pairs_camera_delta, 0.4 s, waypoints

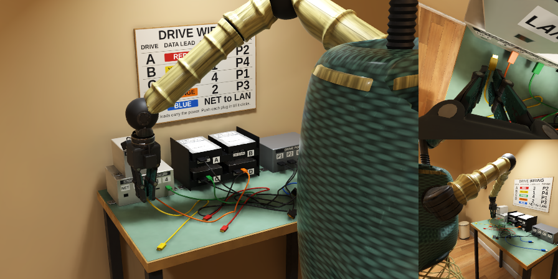R -179 149 1405, -1 93 36, 85 -18 49, 13. Base. Camera 619, -3 -95 -30

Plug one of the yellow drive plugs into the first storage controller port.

position x=-4 y=+8 z=+13 rotation rx=+0.2 ry=+5.4 rz=+1.8 grip=-6
